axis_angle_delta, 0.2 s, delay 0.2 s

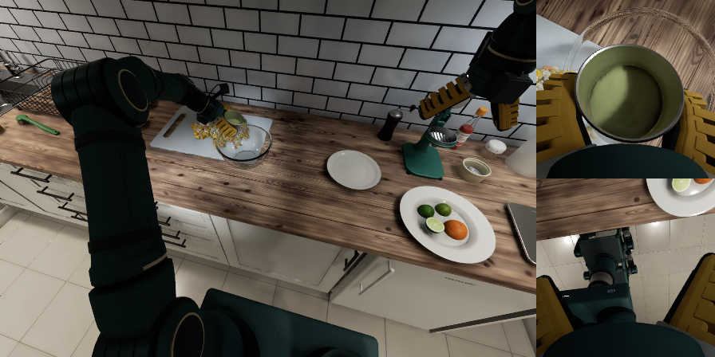R 509 -230 406, 0 0 -100, 0 -100 0, 87. L 672 308 173, 33 -58 -74, -92 -37 -12, 61. Camera 84 20 663, 61 16 -78, 26 -97 0

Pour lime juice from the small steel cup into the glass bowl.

right position: 0.0 0.0 0.0
left position: 0.0 -0.2 -0.6; rotation: 1.00 0.07 0.00 12.4; gripper: 5.2
